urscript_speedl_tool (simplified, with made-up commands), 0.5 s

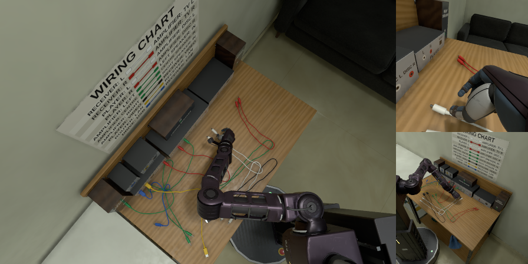R 107 1177 290, -35 87 35, 72 0 70, 10, tips 13 23 105, 13 55 106, 6 36 62, -8 34 56, -18 33 50. Base. Camera 1240, 0 97 24, 100 0 0

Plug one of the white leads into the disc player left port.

speedl(in_tool([0.009, -0.004, 0.065, 0.00, 0.01, -0.02]), a=5)
rq_move(222)
set_thumb([0.000, 0.000, 0.000])
set_index([0.000, 0.000, 0.000])
set_middle([0.000, 0.000, 0.000])
set_ring([0.000, 0.000, 0.000])
set_little([0.000, 0.000, 0.000])
set_base([0.000, 0.000, 0.000])
